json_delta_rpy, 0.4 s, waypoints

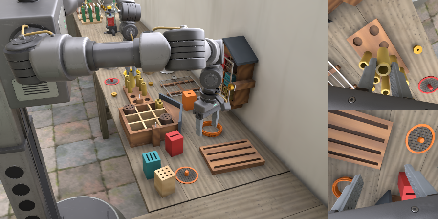R 581 -197 947, 0 0 -100, -87 -49 0, 74. L 380 301 954, 0 0 -100, -78 63 -1, 24. Base. Camera 231 -1013 1585, 19 82 -54, 97 -23 0

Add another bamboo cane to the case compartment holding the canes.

{"right": {"position": {"x": 0.3, "y": 0.5, "z": -0.1}, "rotation": {"roll": 0.0, "pitch": 0.0, "yaw": 0.5}}, "left": {"position": {"x": 17.6, "y": -55.6, "z": 50.0}, "rotation": {"roll": 0.1, "pitch": 0.2, "yaw": -13.3}, "grip": 0.00}, "base": {"forward": 0.5, "left": 0.0, "turn_left": 0.0}}
